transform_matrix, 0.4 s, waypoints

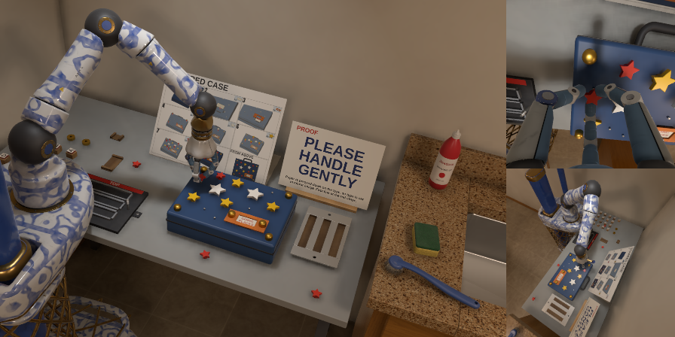R 348 -344 111, 0 1 -100, -44 -90 -1, 19, tips 0 -17 146, 14 8 147, -16 9 146. Base. Camera -899 -744 1215, 76 15 -63, 26 -96 9
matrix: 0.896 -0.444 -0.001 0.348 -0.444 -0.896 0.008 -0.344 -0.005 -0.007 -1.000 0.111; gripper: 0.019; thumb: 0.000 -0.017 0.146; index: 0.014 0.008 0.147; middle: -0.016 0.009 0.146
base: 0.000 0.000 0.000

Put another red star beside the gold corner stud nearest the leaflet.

matrix: 0.896 -0.444 0.007 0.349 -0.444 -0.896 0.030 -0.346 -0.007 -0.030 -1.000 0.107; gripper: 0.005; thumb: 0.000 -0.014 0.145; index: 0.010 0.006 0.145; middle: -0.013 0.007 0.145
